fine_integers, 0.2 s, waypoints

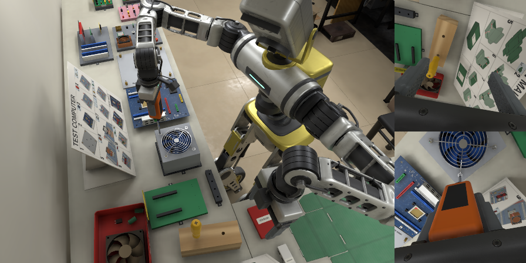R 393 -176 245, 0 0 -100, 65 76 0, 42. L 349 334 331, 16 -5 -99, 26 97 0, 88. Base. Camera 609 481 996, -31 -52 -80, -86 51 -1
39328,-17622,24535,10914,29438,-40,4184,34861,33420,33110,3875,29472,-351,8783,0,0,0

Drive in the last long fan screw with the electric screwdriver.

39330,-17626,27235,11136,29353,24,3184,34853,33429,33154,3874,29470,-353,8854,2,0,1
